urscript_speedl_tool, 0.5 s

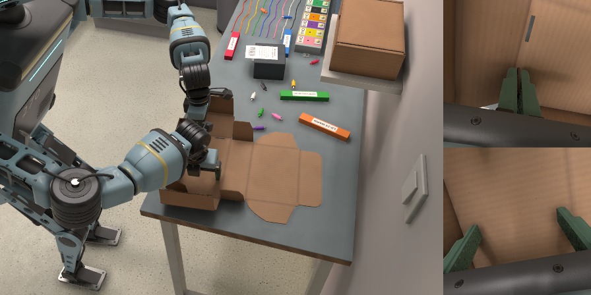R -62 943 730, 4 97 23, 99 0 -15, 99. L -58 926 891, 5 100 -1, -16 0 -99, 3. Base. Camera 1760, 0 75 66, 100 0 0

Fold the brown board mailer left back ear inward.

speedl(in_tool([0.000, 0.000, 0.000, 0.00, 0.00, 0.00]), a=5) # right
rq_move(24) # right
speedl(in_tool([0.001, 0.000, 0.000, 0.00, 0.00, 0.01]), a=5) # left
rq_move(209) # left
set_base([0.000, 0.000, 0.000])
